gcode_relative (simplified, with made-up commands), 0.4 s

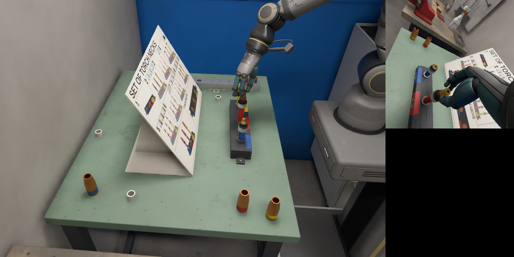R 418 -2 154, 0 0 -100, 65 76 0, 21, tips 13 22 104, 20 56 106, 5 56 105. Base. Camera 515 742 627, 6 -76 -64, -100 -7 0

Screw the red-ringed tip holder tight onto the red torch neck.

G91 G1 X1.5 Y0.3 Z0.4 A-0.1 B-0.3 C45.7 S20.8
